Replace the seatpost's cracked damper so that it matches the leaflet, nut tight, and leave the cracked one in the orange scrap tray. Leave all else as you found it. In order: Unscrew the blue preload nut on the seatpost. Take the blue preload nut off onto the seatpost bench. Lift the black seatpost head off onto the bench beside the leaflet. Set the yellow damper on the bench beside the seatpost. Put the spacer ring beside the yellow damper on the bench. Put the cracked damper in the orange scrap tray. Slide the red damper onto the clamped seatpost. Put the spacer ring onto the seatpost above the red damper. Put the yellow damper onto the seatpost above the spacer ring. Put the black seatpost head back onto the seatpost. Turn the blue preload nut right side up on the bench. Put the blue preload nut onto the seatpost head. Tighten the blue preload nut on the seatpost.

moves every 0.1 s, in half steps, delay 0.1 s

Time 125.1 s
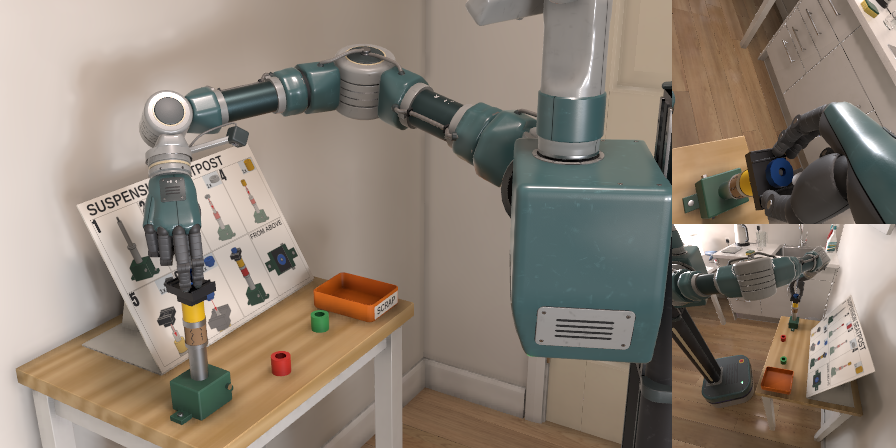C521 R447624524500600500509500400037t515521624i524570625m506576626r490540566l479539559e511571582

R500498500500608504500t501514498i499494499m500492498r500500497l501500497
R498498500500598504500t501511498i498495499e554428506
R492496502500590504500t499493501i498502500m500502501r500500502l500500502
R488496503502578504500t499489502i497505500m500503501r500500502l500500502e526400455
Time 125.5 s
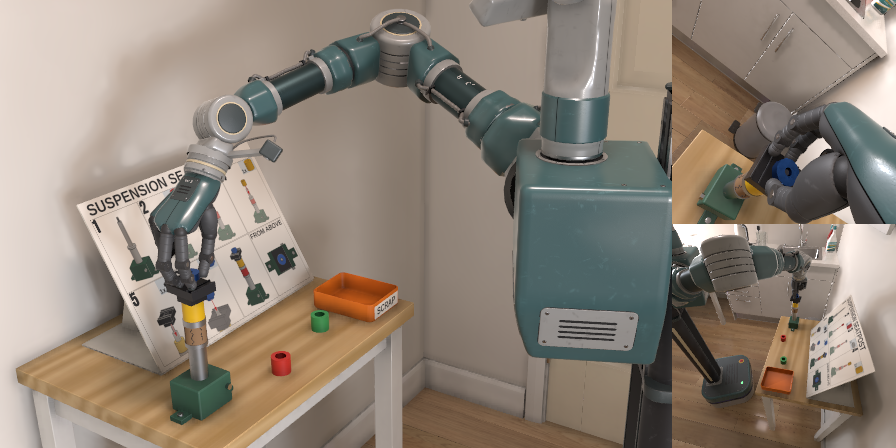C521 R449625523502600500439501421021t516531623i528566625m506570625r491540563l479539557e525559589

R484494507502564506500i496507500r500500502e517398437
R481492511502558506500t500497500i495509501l500500501e511406426
R479490513502558506500i495511501e507432438
R477490515502560504500i494514502m500498500e502458454
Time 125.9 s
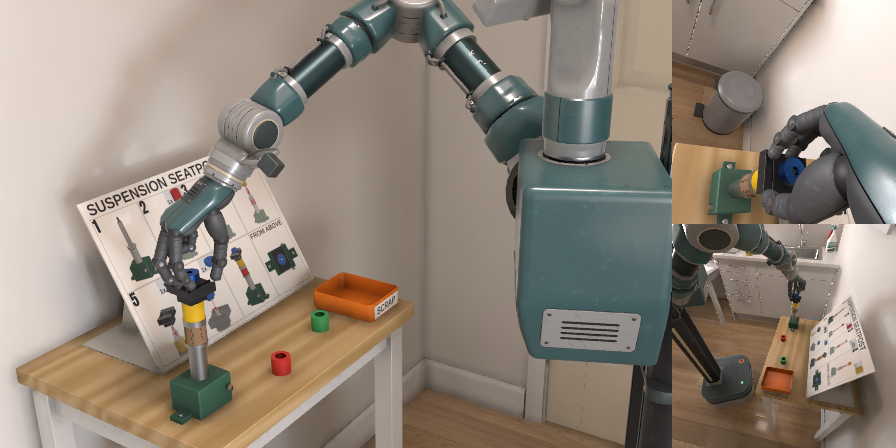C521 R450626521502600500411501454032t515521624i527563624m506574625r491540566l479539559e528540578

R475490519502566504500i494516502e496466456
R477492521502570502500t500501500i494515502m500496500e490470453
R496498500502568502500i500499500m500499500e482486463
R502496492502582502500i502495500e465512476
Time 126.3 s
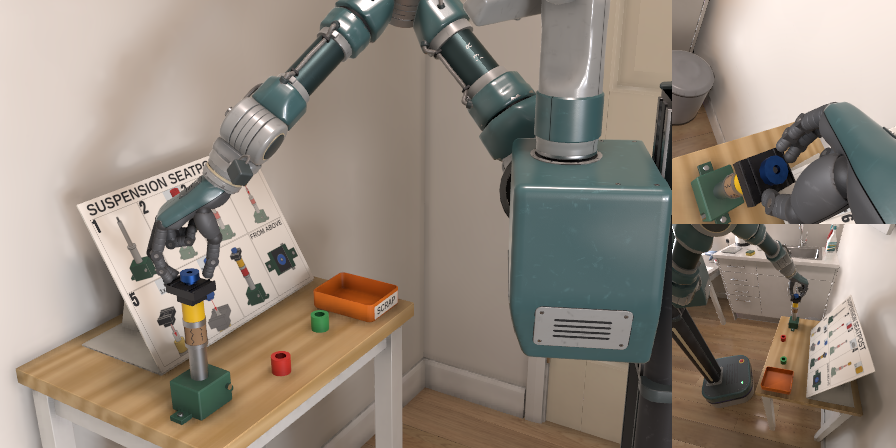C521 R446625525501600500400501498037t515522624i521578626m506571625r491540566l479539559e528533569

R504496494500602500500i503494500e447534486
R500498496500612500500e429554483
R500502498500614500500e421566476
R502502498500612500500
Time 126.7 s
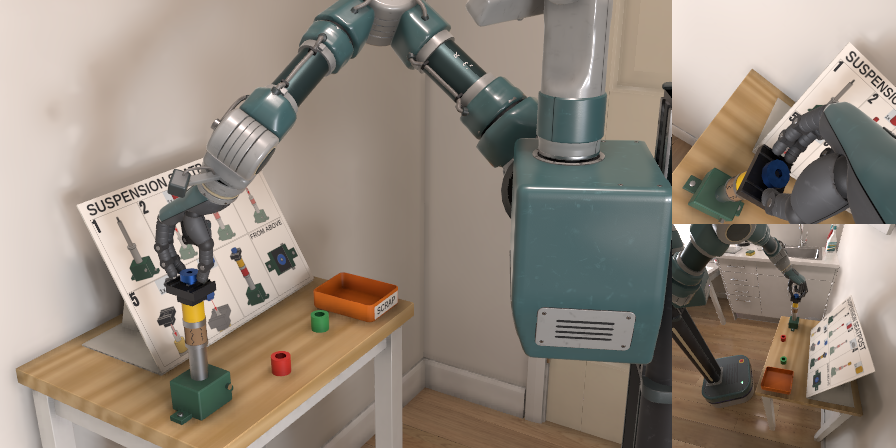C521 R446625524500600500431500573034t515522624i524571626m506571625r491540566l479539559e514542564

R504500498500612500500
R504498494500612500500e441544443
R502500496500614500500
R502502500500614498500
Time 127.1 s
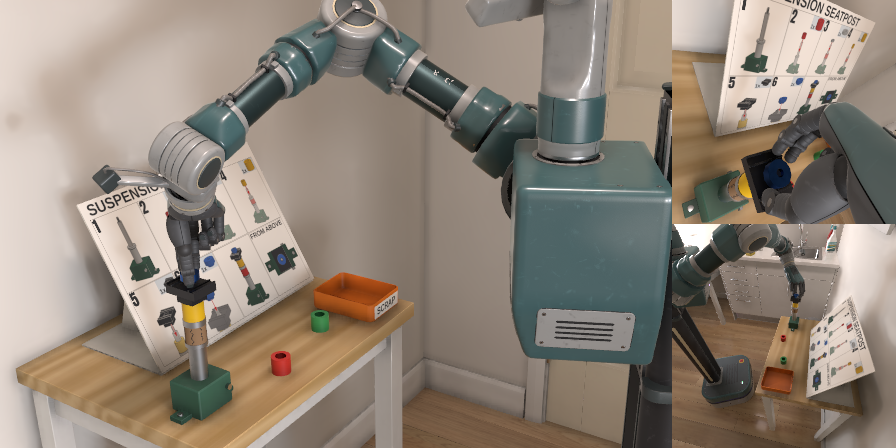C521 R446624524500600499496500600034t515522624i524571626m506571625r491540566l479539559e505548554

R502500498500608500500t500501500i500497500m500497500e466534452
R504500496500580500500t500504500i500494500m500495500
R504498496500546500500i500494500m500495500
R502498498500514500500t500504500i500495500m500494500
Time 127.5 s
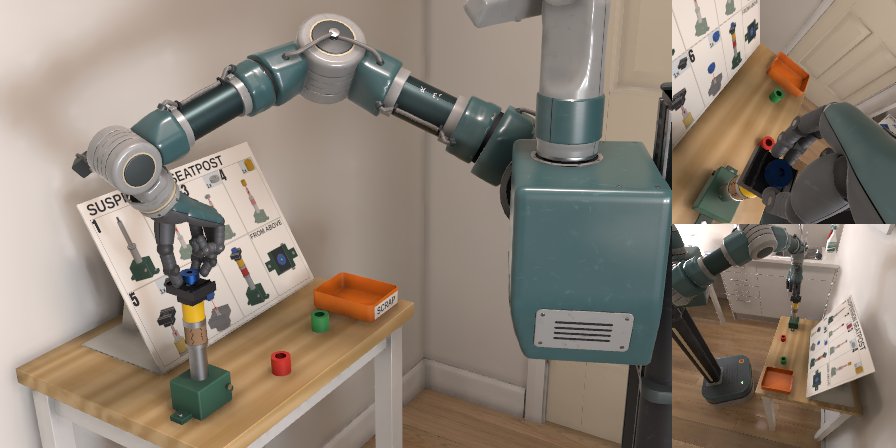C521 R447625524501600500560500580028t515525624i524567626m506568626r491540566l479539559e498555546

R502500500500488500500t500504500
R502500498500448500500t501500500m500499500
R500498498500410500500t501505499i499496499m500498499l500500499e523468523
R502498498500390500500t500511497i499494498m500496498r500500497l500500497
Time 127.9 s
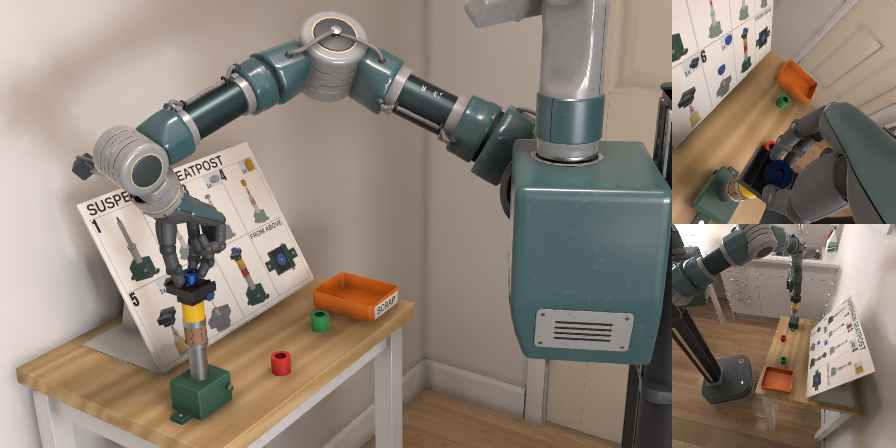C521 R446625524501600499541500591024t516526624i524564626m506565626r491540566l479539559e498555547

R502498498502388500500t500514496i499493498m500494497l501500497
R502498498502388500500r500500497e541476560
R502498498500388498500t499514497i499493498m500493498r499500497l501501498
R502498498500388498500l500500498e552496583
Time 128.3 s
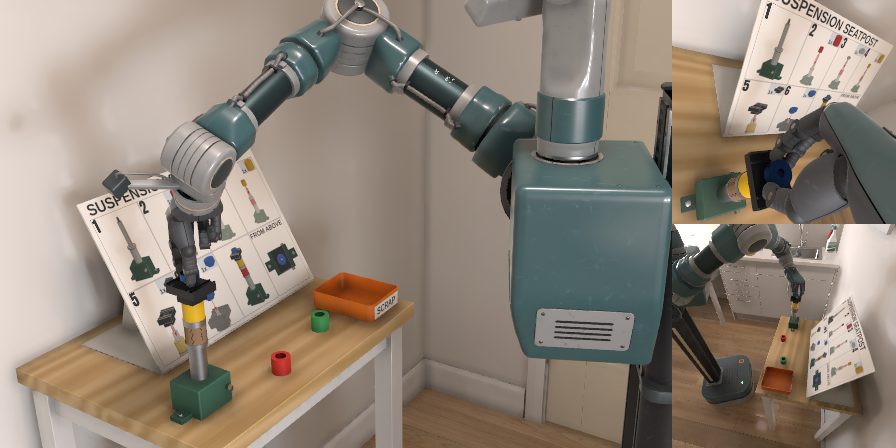C521 R446625524501600500460500592020t516528624i524562625m506564625r491540562l479539556e506548558

R502500498500388500500r500500497l500500498
R504500498500388500500t498514496r500501497l500500498e558524593
R504500500500388500500
R504502500500396500500r500501498l500501498e551540576
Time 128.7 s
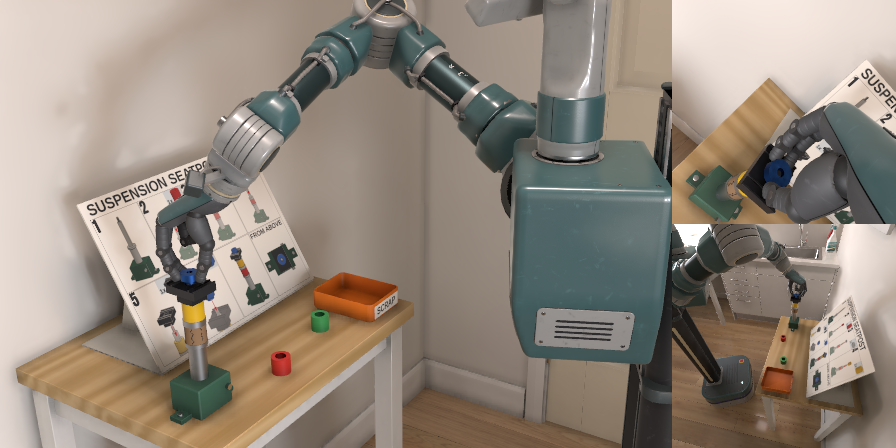C521 R446624524501600501406500533020t516528624i524563625m507564626r490541559l479540554e518549576

R502502500500408500500
R502502500500416500500r500501498
R502502502498420500500
R500502502498422498500t499512497m499492497r499501499l500501499e504572536
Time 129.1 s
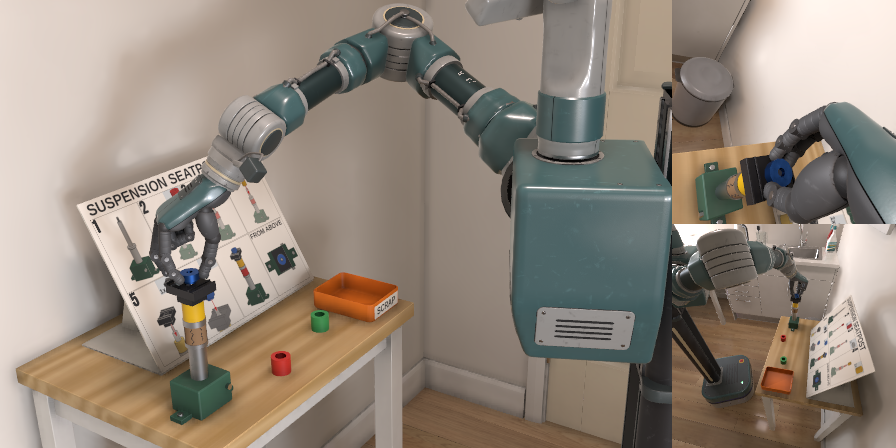C521 R447624524499600501406500466020t515529624i524563625m507564626r490542557l479541552e526557589

R500504500500422498500e489596530
R500504500500418498500
R500504502498416498500
R500504500500408496500
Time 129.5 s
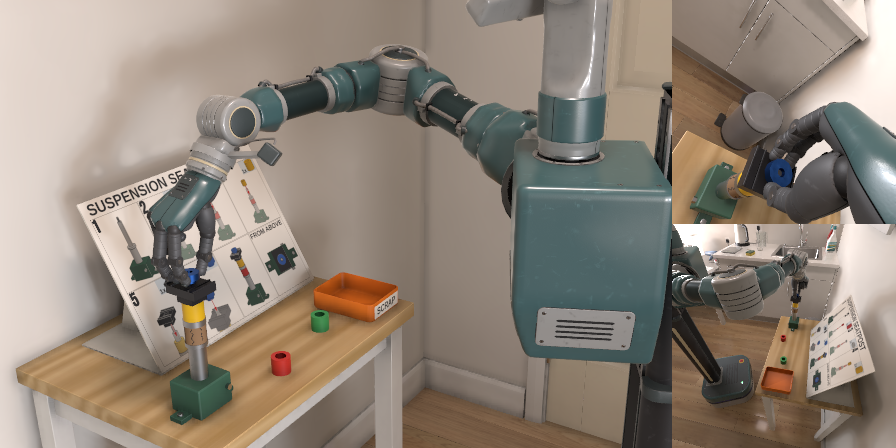C521 R447624524499600501441500419020t515528624i524562625m506564625r490542556l478541551e525573594

R500504500500398496500
R500504500500392496500
R500504500500390496500e425522430
R500504498500388496500
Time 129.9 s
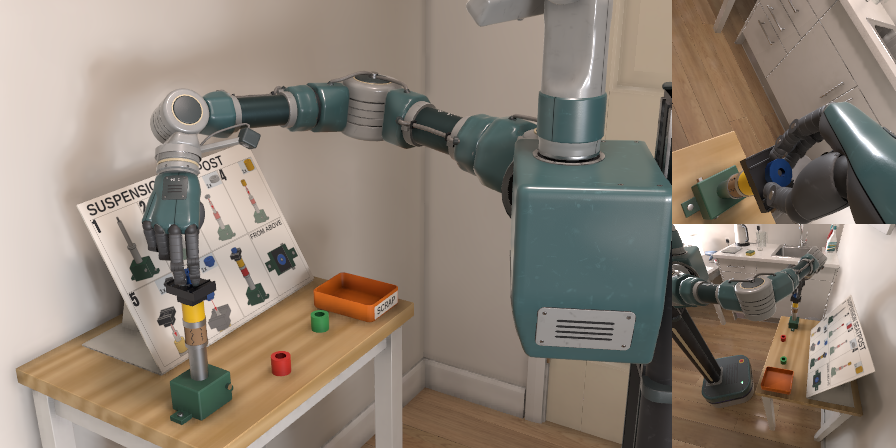C521 R447624524499600500512501401020t516528624i524563625m506564625r490542556l478541551e514582587

R500504498500388496500e428506409
R500502498500398496500t498513496m500493497r500501499
R502502498502414498500
R502502496502424498500t498512496e467476434
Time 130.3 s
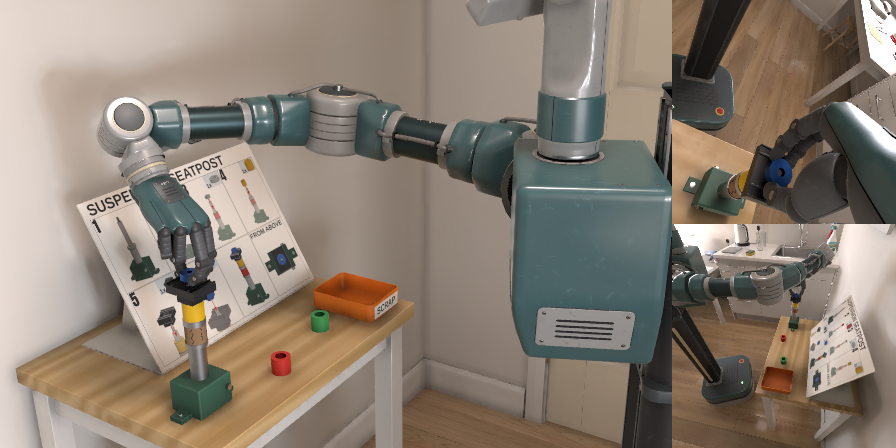C521 R447624524499600499578500437020t516528624i524563625m506564625r490543556l478542551e500583570

R500502496502438498500t499506499i499497499m500497499e479450441
R500500498502456498500t501500500i500501500m500500501r500499500e488450453
R502500498500476498500t500499500i500501500m500501500
R502500498t500498500i500501500m500501500
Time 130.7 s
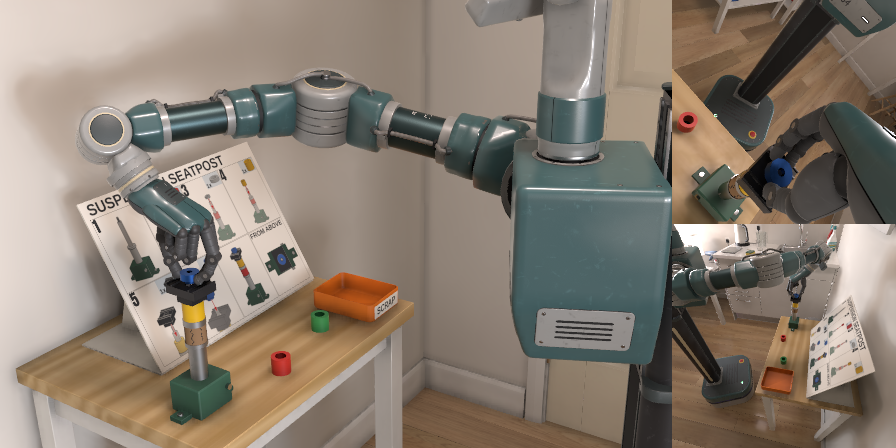C521 R446624524499600499596500473022t516527624i524564626m506565626r490542556l478542551e495575559

Rt499498500i500502500m500502500
R502498498502500500500t500497500i500503500m500504500
Rt499496500i500507500m500507500r500500503l500499501
Ri500505500m500505500r500499503l501498505
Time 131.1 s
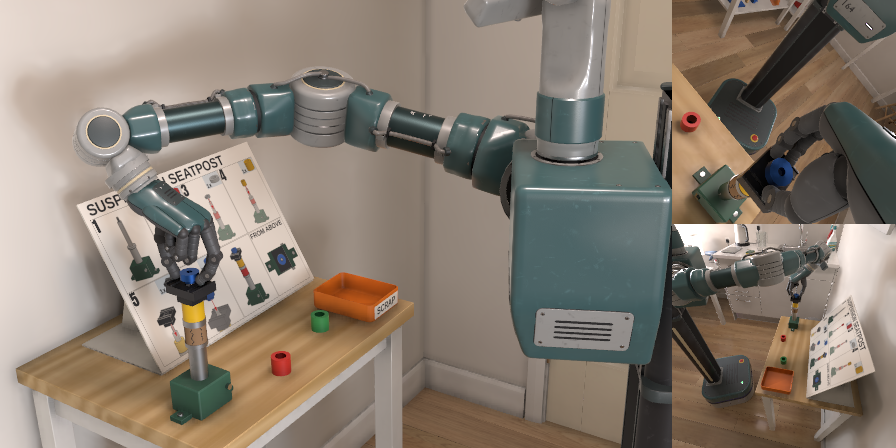C521 R446624524500600499597500475028t516524624i524567626m506568625r490542556l478541551e495575558

Rm500502500r500499507l500499504
R502500498500508500500l500499503e502496500
R502500498500518500500r500500503l500500502
R502500498500546502500r500500502
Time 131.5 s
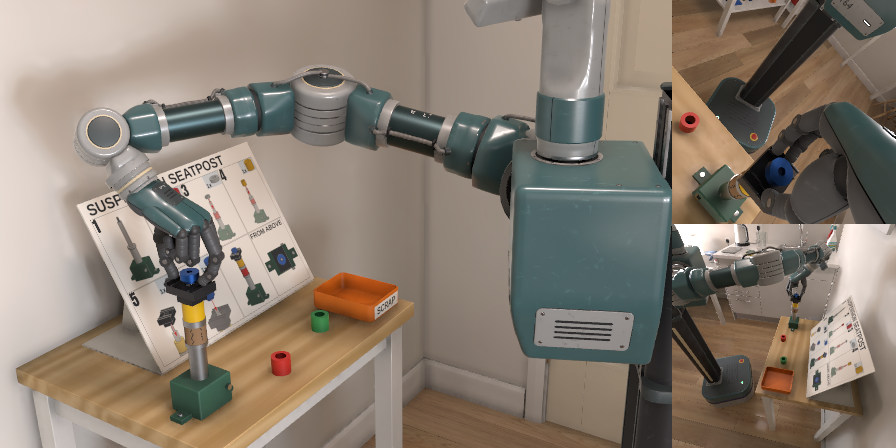C521 R446624524500600500596500471034t515522624i524571626m506571626r490541563l478540556e495574558

R502500498500582502500r500500502l501500502e531500560
R502500500498606502500r500500502
R502498500498612502500t500501500r500500502l500500502e558490587
R502500498498612502500l500500502
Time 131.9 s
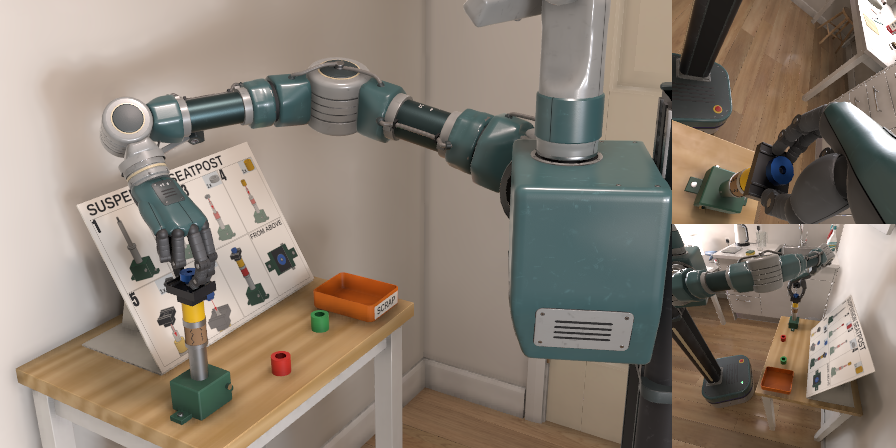C521 R446625524500600500553500415035t515522624i524570625m506574626r490541565l478539558e504573574

R502500496498614502500e574476578
R500500498498614502500i500502500m500494498
R498500502500614502500i500502500m500493498e574452547
R500498500498606502500m500498499
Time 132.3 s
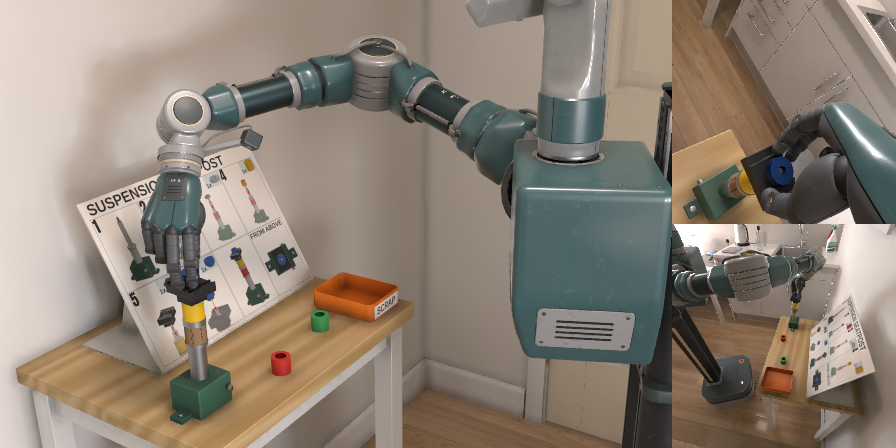C521 R447625524500600501484501401034t515523624i525572626m506572625r490541566l478539560e516568586

R498496498500596504500i498499500e552424502
R490496500500588506500i497499500m500501500
R486494501500574506500e524400451
R484492507500562506500i494504500e517402435
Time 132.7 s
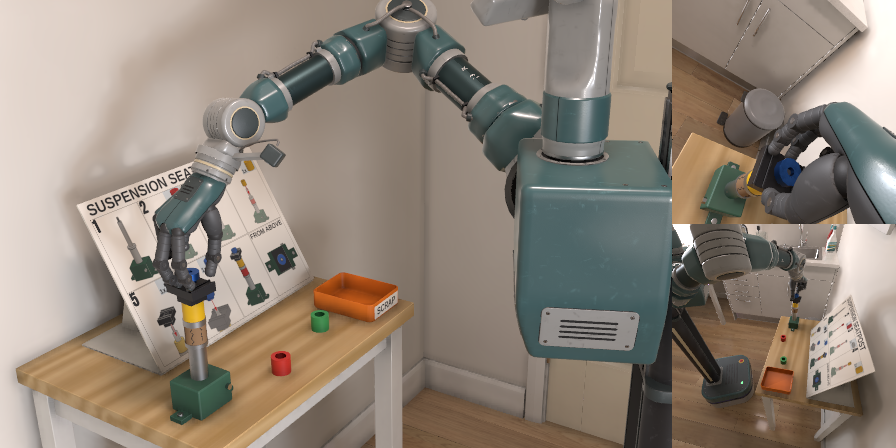C521 R449625522502600500427501432032t515523624i528567625m506572625r490541566l478539560e526553587

R481490511502558506500e511414430
R479490515502556504500i494508501m500499501e506442446
R477490517502560504500i493510501e502460456
R475490521502566504500i493512502m500497500e496466456
